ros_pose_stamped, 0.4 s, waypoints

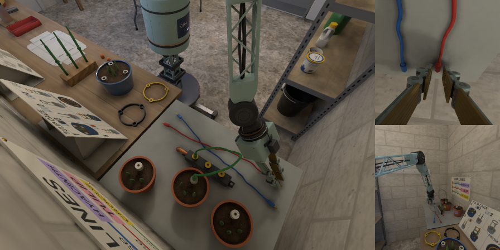R 961 -537 34, 67 -6 -74, 9 100 0, 25. Camera 793 -880 734, -31 42 -86, 82 58 -1
pose: {position: {x: 0.9612, y: -0.5375, z: 0.0340}, orientation: {x: 0.044, y: 0.933, z: -0.017, w: 0.358}}
gripper: {position: 0.0247}

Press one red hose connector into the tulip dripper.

pose: {position: {x: 0.9611, y: -0.5374, z: 0.0294}, orientation: {x: 0.044, y: 0.932, z: -0.019, w: 0.359}}
gripper: {position: 0.0000}
